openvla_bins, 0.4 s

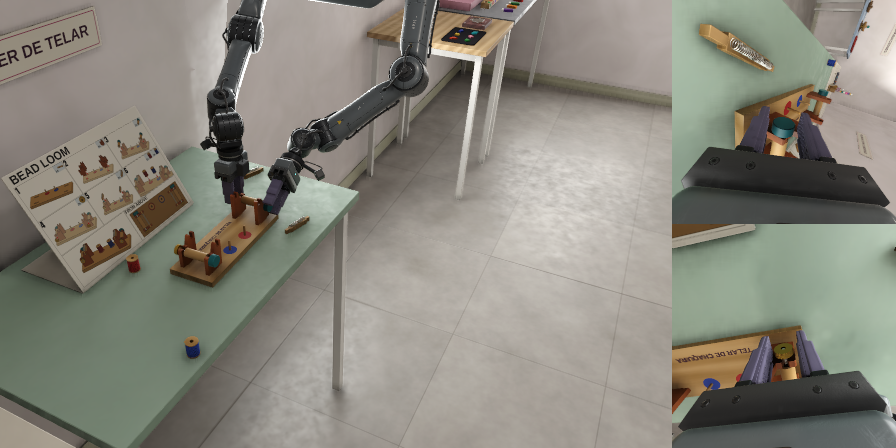R -280 -78 1681, -2 82 57, 40 -51 76, 35. L -173 -50 1644, -36 86 -37, -20 -46 -87, 41. Base. Camera 952, 1 -82 -57

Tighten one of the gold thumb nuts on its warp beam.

128 128 128 91 118 141 96 128 129 128 178 141 110 110 128 128 128
